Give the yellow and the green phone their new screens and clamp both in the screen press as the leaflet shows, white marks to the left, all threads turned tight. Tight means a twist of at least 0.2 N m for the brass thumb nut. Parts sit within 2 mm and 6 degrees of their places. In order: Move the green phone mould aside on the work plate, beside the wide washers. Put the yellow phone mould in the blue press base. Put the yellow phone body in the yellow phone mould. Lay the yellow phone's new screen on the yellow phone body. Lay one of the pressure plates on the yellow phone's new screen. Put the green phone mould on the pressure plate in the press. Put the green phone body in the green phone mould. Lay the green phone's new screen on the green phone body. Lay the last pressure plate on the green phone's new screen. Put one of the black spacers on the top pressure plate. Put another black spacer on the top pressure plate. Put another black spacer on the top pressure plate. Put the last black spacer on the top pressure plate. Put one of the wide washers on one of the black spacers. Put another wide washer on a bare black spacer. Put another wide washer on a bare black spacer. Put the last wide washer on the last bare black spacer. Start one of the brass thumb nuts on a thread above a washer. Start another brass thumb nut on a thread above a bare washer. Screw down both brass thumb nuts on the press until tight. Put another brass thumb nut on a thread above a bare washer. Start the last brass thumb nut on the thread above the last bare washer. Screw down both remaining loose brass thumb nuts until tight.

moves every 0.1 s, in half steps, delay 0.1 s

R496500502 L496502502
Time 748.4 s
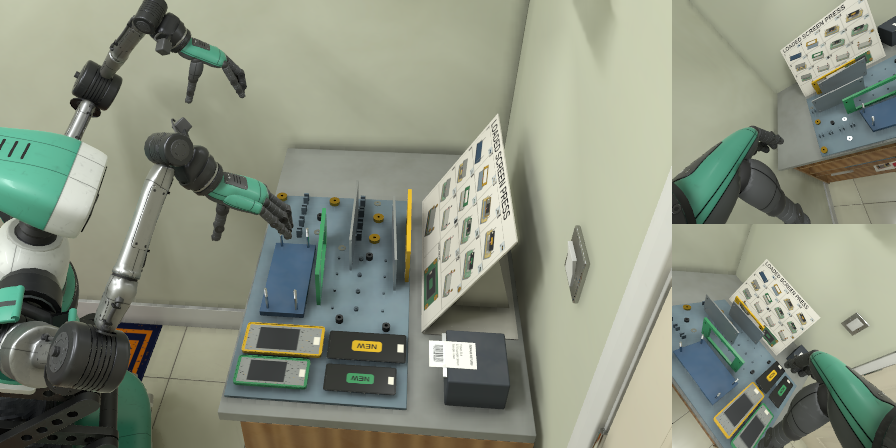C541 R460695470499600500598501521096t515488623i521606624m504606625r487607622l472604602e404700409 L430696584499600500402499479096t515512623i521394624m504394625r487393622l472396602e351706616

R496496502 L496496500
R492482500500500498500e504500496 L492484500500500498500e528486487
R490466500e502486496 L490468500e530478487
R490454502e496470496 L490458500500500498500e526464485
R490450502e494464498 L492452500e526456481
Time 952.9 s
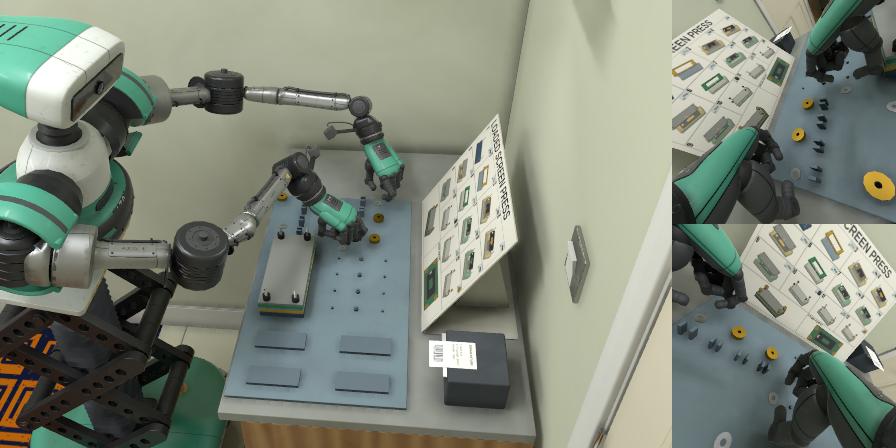C541 R498763537499600500596501474020t516521606i517567607m506544574r490540565l479539559e434706466 L522763575499600499444500583018t517477606i517431608m506457574r490460566l479461560e426707610

Rt501504500 Lt500498500i500502500m500500499r499500500
Rt500500499i500498499m500500499r500500499l500501499 Li500499500m500500501r500500501
Rt500501500i500501500m500500499l500501500 Li500499500
Ri500501500
Rm500500501
Rr500500501
hold
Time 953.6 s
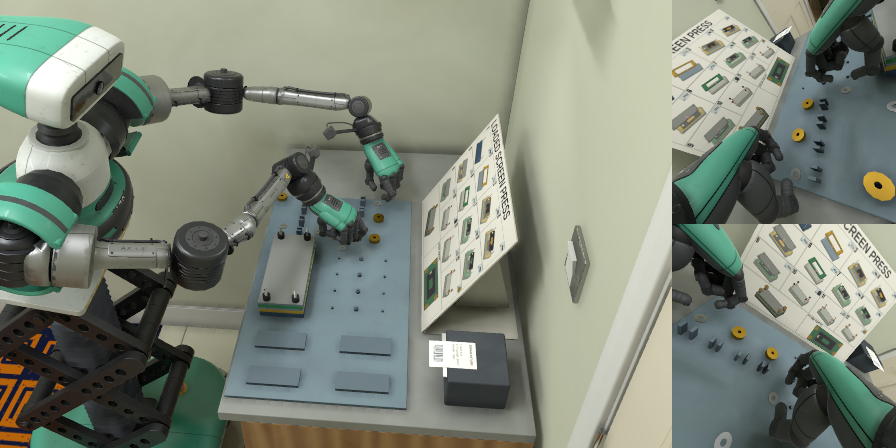C541 R498763537500600500596501474016t517526606i517568607m506543574r490540566l478539560e434706466 L522763575499600499444500583015t517474606i517432608m506457575r490460566l478460560e426707610

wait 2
R496504498 L494504500
R496512498 L494510498
R496520498 L494520498
R496524500 L494526498
R496526500 L494528500
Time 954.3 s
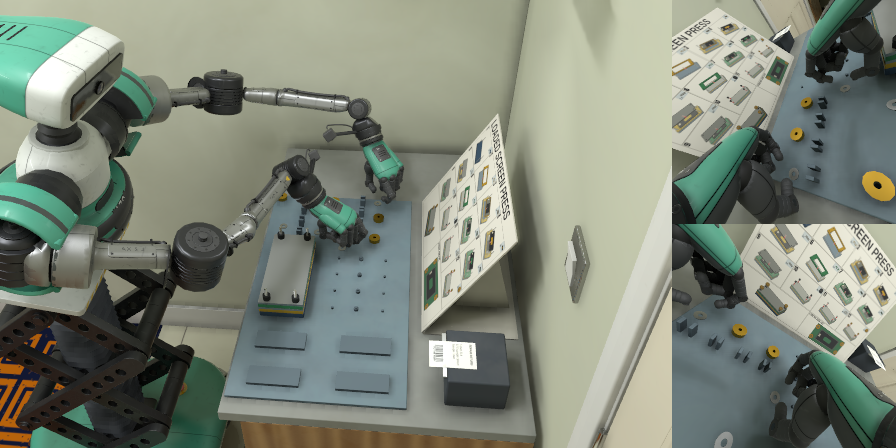C541 R498765537499600500596501474016t517526606i517569607m506543575r490540566l478539560e433707466 L522765575499600499444500583015t517474606i517432608m506457575r490460566l478460560e426708610

R496526500 L494524500
R496520498 L494518500
R496510498 L494512500
R496504498
hold
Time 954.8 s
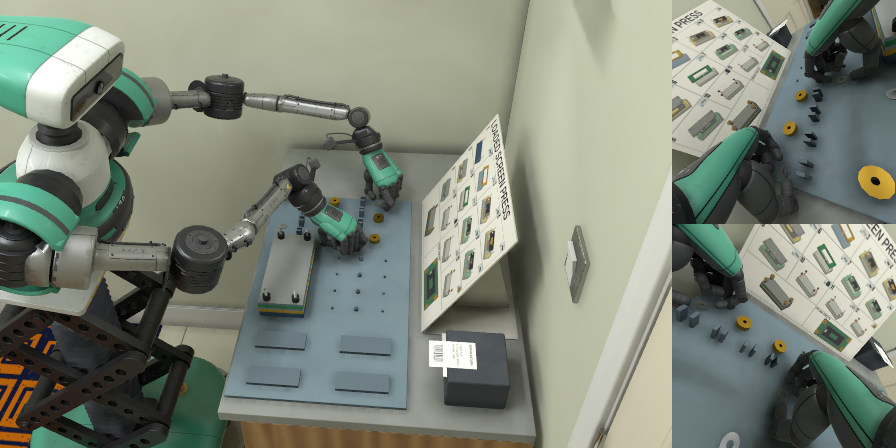C541 R498770537500600500596500474016t517526606i517568607m506543575r490540566l478539560e432709467 L521770575499600499444501583015t517474606i517432607m506457575r490460566l478460560e426710609

Ri500499501
hold
Rt500503500i500498501 Lt501497500i500502501
Rt500505500i500495500 Lt501495500i500504501
R496504500500500502500 L496504500502500502500
Ri501495500 Li500505500
Ri501496501 Li501505500
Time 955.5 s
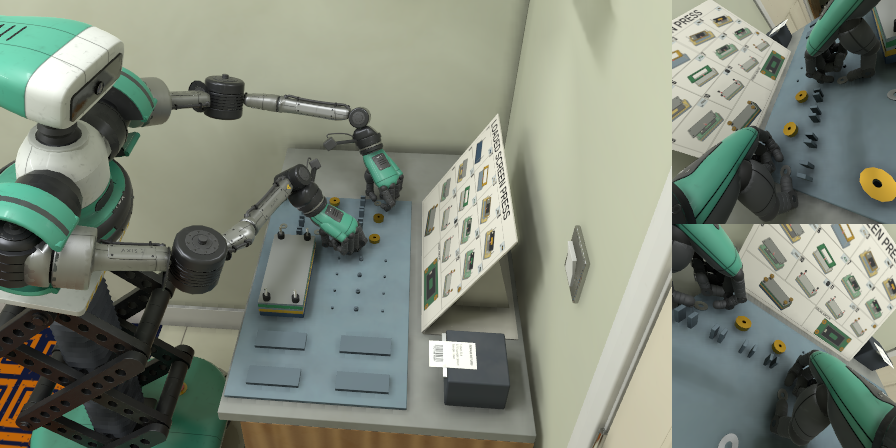C541 R499770537499600501596501473010t517530606i518565607m506543575r490540566l478539560e432709468 L522770575499600499444500583009t518470606i517434608m506457575r490460566l478460560e426710608

Rt500502500i500496501 L492504502500500500500t500499500i501505500
Ri500496501 Lt500498500i501505500
R494504500500500500500t500503500i500495500 Lt500497500i500505500
Rt501503500i501495500 Lt500497500i500505500
Rt501503500i501495500 L494504502t500501500i500501500
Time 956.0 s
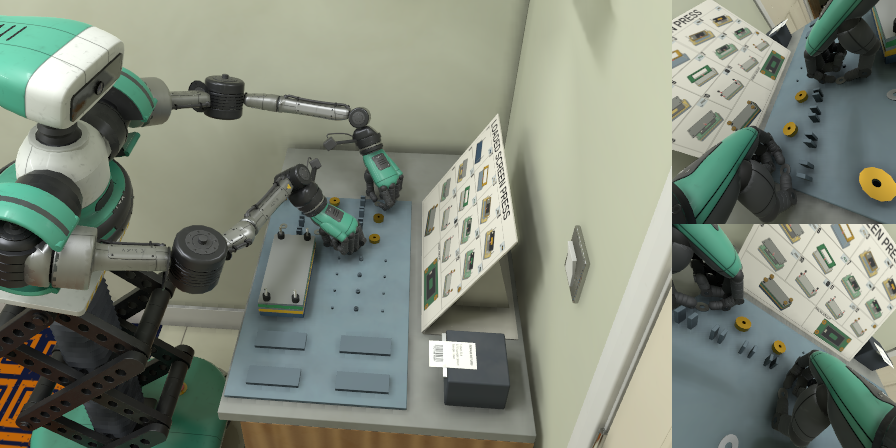C541 R499770537500600501596501473005t517533607i518561608m506543575r490540566l478539560e432709468 L522770575499600499444500583004t517468607i518440608m506457575r490460566l478460560e426710608

R494502500t500500499i500498499m500500499r500500499 L494504502t500499498i500502498m500500499r500500499l500500499
R494492500t500502498i500496498m500500497r500500497l501500498 L494494502t501498498i501504498m500500497r500500497l501500497
R492476498500498500500 L492478498
R490446492500494500500t501504498i501496498m500500497r500500497l501500497e512474482 L484450486t500497499m500500497r500500497
R484424482500490500500m500500497r500500497e517466466 L471432475t499498499i500503499m500500497r500500497l500500498
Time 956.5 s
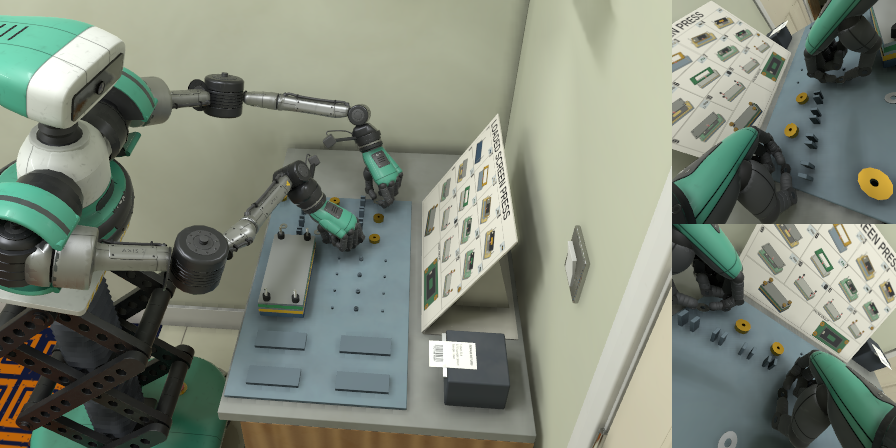C541 R498765537499600501597501475005t517532607i518560608m507543572r490540564l479539558e434706465 L520765574498600499444500583004t518468606i518440608m506457572r490460563l479460557e425709610

R473416469500484500500m500500497r500500497l500500498e516468442 L459432459m500500497l500500498
R463420455500480500500m500500497r500500497l500500498e514474426 L447442447m500500497r500499498l500500498
R454430443500476502500t500504498m500500497l500500498e508478412 L438456438r500499498l500499498e488484516
R448442435500476502500m500500497r500501498l500501498 L434466434t500497499i501505498m500499498
R442454430500474502500l500501498 L432472432498500500500t500496499m500499498r499499498
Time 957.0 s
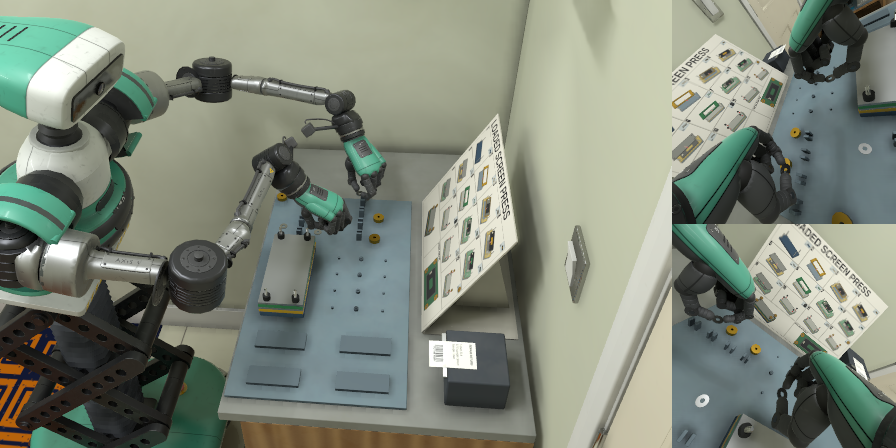C541 R490746526500600501600500491005t518532607i518560608m507543567r490540560l479540555e437700448 L509752562499600500444500583004t518468606i518440608m506457568r491459560l479460554e419704618

R438464426500474502500m500501498r499501498 L430478430m500499498l500499499
R436474422500472502500r499501498l500501499 L430482430t500496498m500500498r500499498
R436484422500472502500e461496397 L430488430l500500499
R436496420498472502500e451498397 L430494430
R436504420498472502500e441502402 L430498432
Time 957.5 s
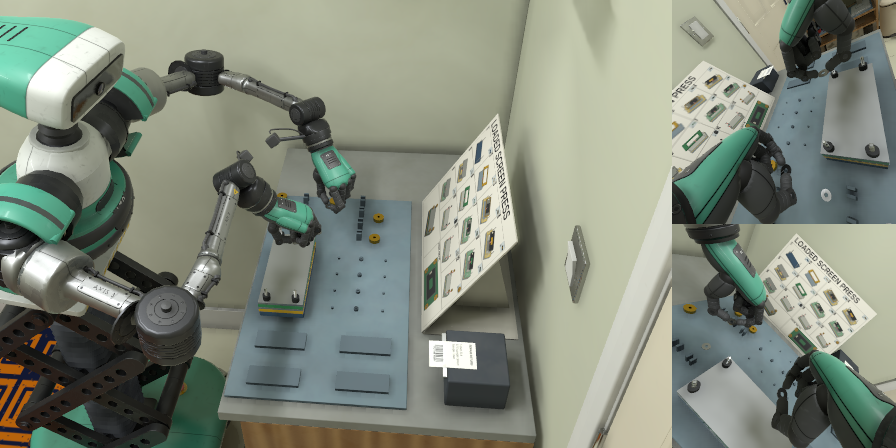C541 R474738506500600502599500516005t517532607i518560608m507544565r490542558l478541553e430698420 L491746543499600499444500583005t518468607i518440608m506456565r490458558l478459553e414701622

R436522424500470502500e431508406 L443504446
R442536432500470502500 L459508461
R459544449500476502500 L477508479
R475540471500482502500 Lt500497498i501503498
R488526488t500503498 Lm500500501r500500501l501500501
